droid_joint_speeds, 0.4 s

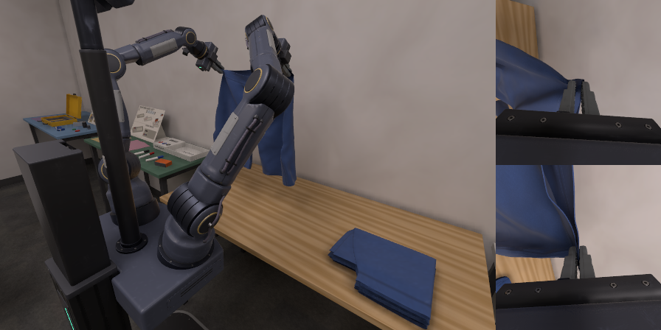R joints 4 24 60 62 107 -73 -52, 592 -135 1429, 85 0 -53, 53 0 85, 4. L joints -46 13 -33 63 -22 53 99, 592 221 1430, 85 0 -53, 53 -1 85, 9. Torso joints 562. Base. Camera -277 -639 1458, 72 57 -38, 63 -78 2

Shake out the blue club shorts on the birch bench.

[0.00, 0.00, 0.00, 0.00, 0.00, 0.00, 0.00, 0.95, 0.00, 0.00, 0.00, 0.00, 0.00, 0.00, 0.00, 0.95, 0.000, 0.000, 0.000, 0.000]
